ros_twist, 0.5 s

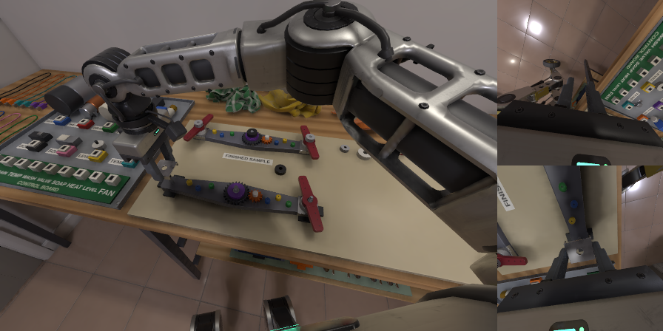R 429 132 932, 0 0 -100, -93 36 0, 46. L 301 430 1014, 0 0 -100, 100 -10 0, 24. Base. Head -10 49. Camera 116 -13 1268, 64 -11 -76, -17 -99 0

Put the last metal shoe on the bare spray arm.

right_twist: {linear: {x: -0.001, y: -0.002, z: -0.022}, angular: {x: 0.00, y: 0.00, z: 0.00}}
right_gripper: {position: 0.036}
left_twist: {linear: {x: 0.000, y: 0.000, z: 0.000}, angular: {x: 0.00, y: 0.00, z: 0.00}}
left_gripper: {position: 0.024}
cmd_vel: {linear: {x: 0.000, y: 0.000}, angular: {z: 0.000}}
head: {pan: 0.00, tilt: 0.00}
